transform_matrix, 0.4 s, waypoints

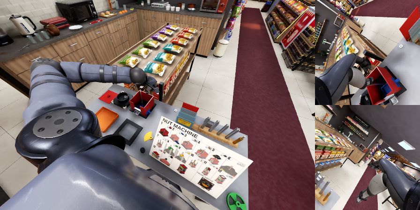R 459 -372 477, 52 24 -82, 74 35 57, 96, tips 15 -12 123, 21 106 124, 4 106 125, -13 107 122, -28 104 102. L 481 372 251, 1 23 -97, -100 3 0, 25, tips 14 -27 124, 23 -67 125, 6 -67 125, -10 -40 66, -21 -40 59. Base. Head 36 52. Camera 111 44 736, 50 36 -79, 58 -81 0
right matrix: -0.424 0.741 0.520 0.459 0.906 0.348 0.242 -0.372 -0.001 0.574 -0.819 0.477; gripper: 0.096; thumb: 0.015 -0.012 0.123; index: 0.021 0.106 0.124; middle: 0.004 0.106 0.125; ring: -0.013 0.107 0.122; little: -0.028 0.104 0.102
left matrix: -0.024 -1.000 0.007 0.481 -0.972 0.025 0.232 0.372 -0.232 -0.001 -0.973 0.251; gripper: 0.025; thumb: 0.014 -0.027 0.124; index: 0.023 -0.067 0.125; middle: 0.006 -0.067 0.125; ring: -0.010 -0.040 0.066; little: -0.021 -0.040 0.059
base: 0.000 0.000 0.000
head: 0.624 0.909

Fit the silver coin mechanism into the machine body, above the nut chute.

right matrix: -0.424 0.742 0.519 0.458 0.906 0.348 0.242 -0.372 -0.001 0.573 -0.819 0.477
left matrix: -0.024 -1.000 0.007 0.482 -0.972 0.025 0.233 0.371 -0.233 -0.001 -0.972 0.252; gripper: 0.024; thumb: 0.015 -0.028 0.124; index: 0.023 -0.067 0.126; middle: 0.006 -0.066 0.125; ring: -0.010 -0.041 0.065; little: -0.021 -0.040 0.060
base: 0.000 0.000 -0.213
